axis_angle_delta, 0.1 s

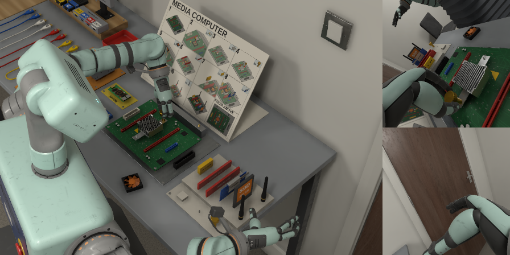R 440 -176 257, 72 60 -34, 67 -74 11, 81, tips 13 -10 103, 18 89 104, 3 90 105. L 457 413 62, 0 0 -100, 5 100 0, 20, tips 14 -22 105, 18 -55 106, 3 -54 105. Base. Camera -85 -733 1306, 34 61 -72, 88 -48 1

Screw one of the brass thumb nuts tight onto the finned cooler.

right position: -0.1 0.0 0.0
left position: -0.1 0.0 0.0; rotation: 0.00 0.00 1.00 28.8; gripper: 2.5; thumb: 0.0 0.3 0.0; index: 0.0 -0.3 0.0; middle: 0.0 -0.2 0.0
base: 0.0 0.0 0.0
